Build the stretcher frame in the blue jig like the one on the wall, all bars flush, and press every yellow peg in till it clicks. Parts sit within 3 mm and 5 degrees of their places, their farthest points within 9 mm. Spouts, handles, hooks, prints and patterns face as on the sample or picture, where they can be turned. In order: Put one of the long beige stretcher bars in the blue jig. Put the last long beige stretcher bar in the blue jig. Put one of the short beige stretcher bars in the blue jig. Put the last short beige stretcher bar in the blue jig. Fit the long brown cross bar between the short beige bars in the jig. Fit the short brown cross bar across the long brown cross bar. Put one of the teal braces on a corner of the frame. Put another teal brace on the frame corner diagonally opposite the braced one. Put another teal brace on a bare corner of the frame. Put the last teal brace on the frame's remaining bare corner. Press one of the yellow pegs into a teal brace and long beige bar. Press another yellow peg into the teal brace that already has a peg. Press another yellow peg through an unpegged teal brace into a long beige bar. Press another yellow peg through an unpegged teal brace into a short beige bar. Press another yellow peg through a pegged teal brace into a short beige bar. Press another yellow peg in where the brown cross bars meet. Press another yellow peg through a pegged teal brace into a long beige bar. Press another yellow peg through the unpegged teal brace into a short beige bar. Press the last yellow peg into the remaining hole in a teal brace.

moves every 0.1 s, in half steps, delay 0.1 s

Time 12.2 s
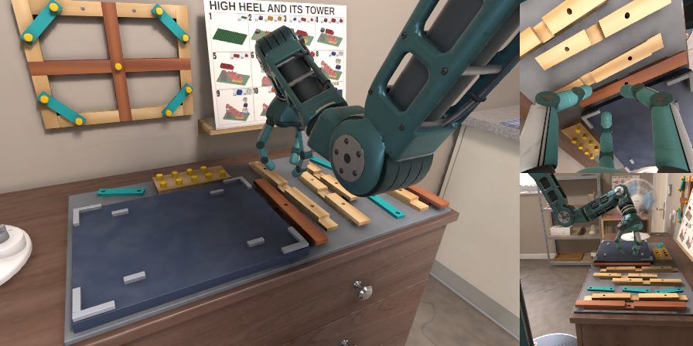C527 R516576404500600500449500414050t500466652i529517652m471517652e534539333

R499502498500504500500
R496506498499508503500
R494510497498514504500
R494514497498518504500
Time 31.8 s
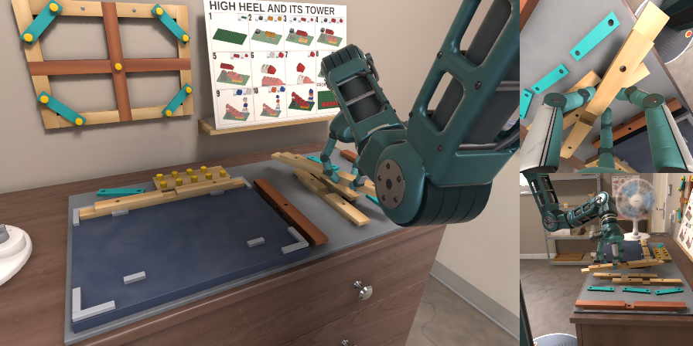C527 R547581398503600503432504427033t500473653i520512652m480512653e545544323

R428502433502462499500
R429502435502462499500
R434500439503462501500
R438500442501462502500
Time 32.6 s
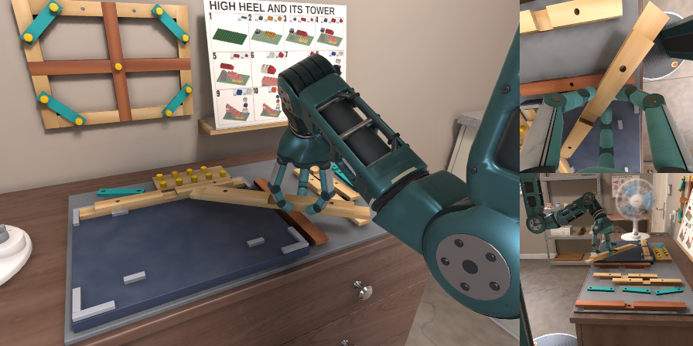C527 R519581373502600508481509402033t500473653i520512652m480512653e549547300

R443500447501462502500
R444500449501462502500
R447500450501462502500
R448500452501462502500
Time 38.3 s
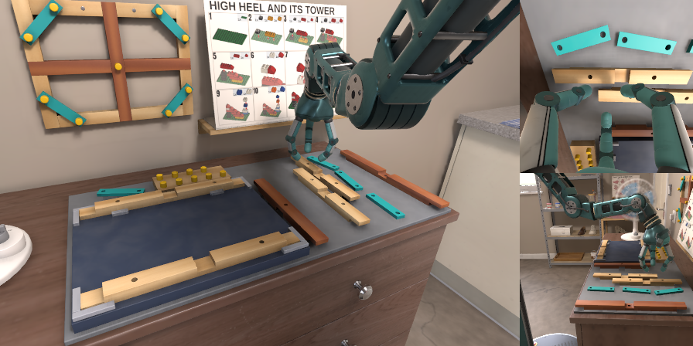C527 R535583440499600499493499400051t500466652i529517652m471517653e542527355

R515528537
R505526516
R501518502
R500506500
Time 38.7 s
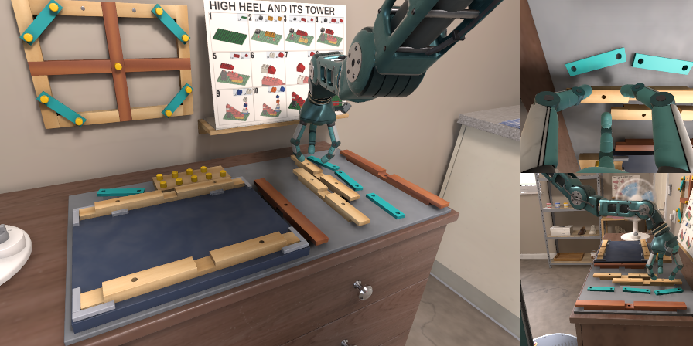C527 R538588447500600500493499400051t500466652i529517652m471517653e543518364

hold
hold
R500512500500502500500
R498524501
R498528501
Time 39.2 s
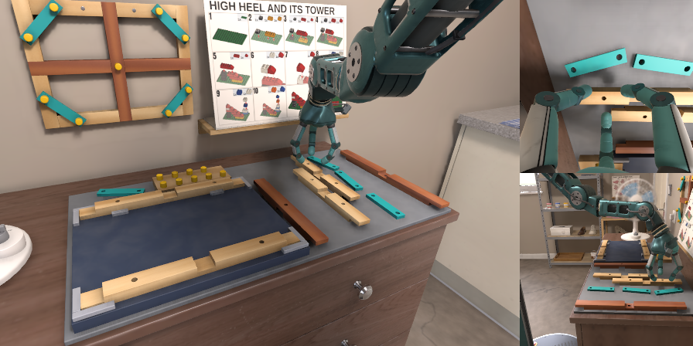C527 R538589447500600500492500400051t500466652i529517652m471517653e543518365

R497524499
R499516498
R500506500
hold
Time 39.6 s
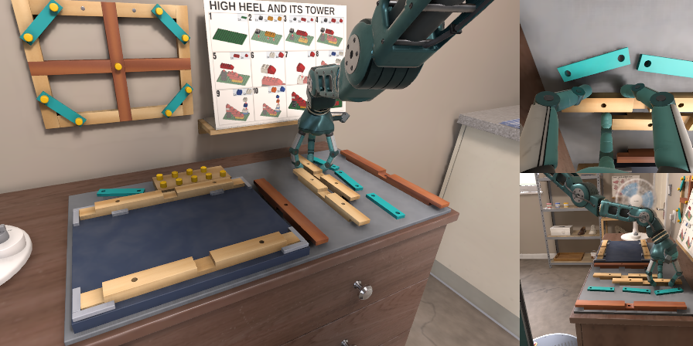C527 R538594447500600500492500400051t500466652i529517652m471517653e543516366

hold
Rt500509500i491495500m509495500
Rt500511500
hold
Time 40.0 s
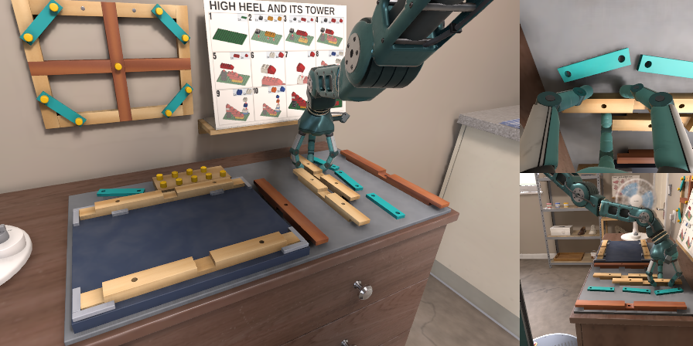C527 R538594447500600500492500400043t500470652i526515653m474515653e543516367

Rt500505500i495497500m506496499
Rt500506499i493496499m510494497
Rt500507499i492495498m514492496
Rt500507498i491495497m517490494
Rt500507498i491495496m519489492
Rt500506497i491495495m521488490
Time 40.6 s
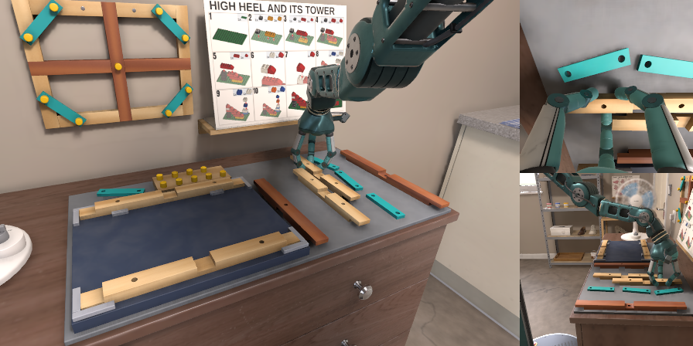C527 R538594447500600500492500400033t500477653i521512653m476514654e543516367

hold
hold
hold
R500486500
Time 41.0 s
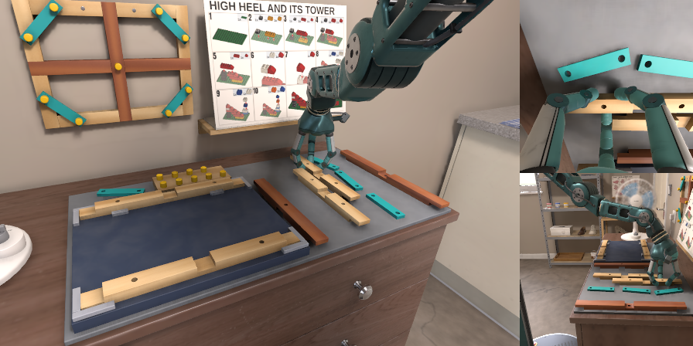C527 R538594447500600500492500400033t500477652i520512652m476514654e543516367

R499470498
R495450496
R486440488
R459448471
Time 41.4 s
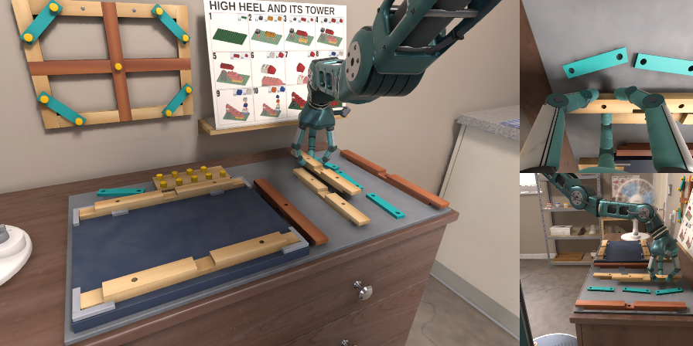C527 R538589446500600500492500400032t500477652i520512652m476514654e543519364

R431470450498502501500
R414488437497502502500
R411496436498502504500
R412500434498502504500
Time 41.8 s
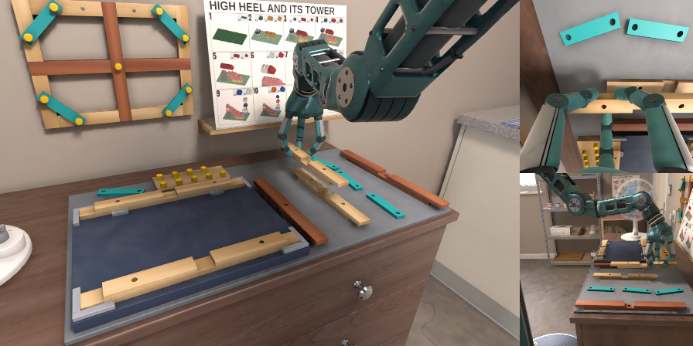C527 R525581438499600500491500400032t500477652i520512652m476514654e538526355

R412500434498502504500
R413500435498500504500
R413500435498500504500
R410500435496498505500
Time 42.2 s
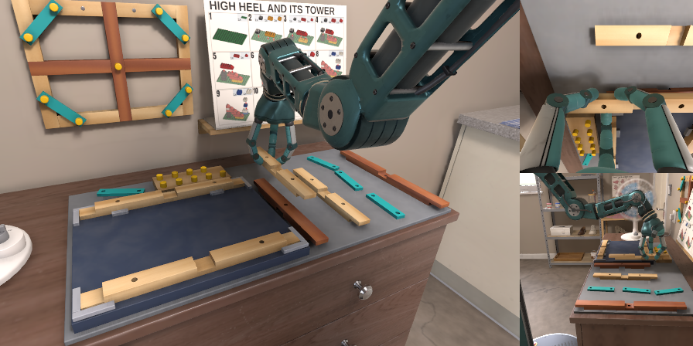C527 R507581424496600499490499400032t500477652i520512652m476514654e531532346

R410498435
R412500434498498504500
R413500435498498504500
R413500435498498504500
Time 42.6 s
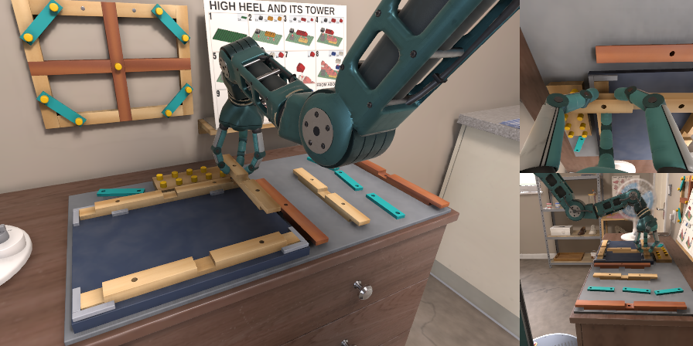C527 R488581410494600498491497400032t500477652i520512652m476514654e525534339

R410500435498498504500
R410500435498498504500
R410500435498498504500
R413498435498498504500
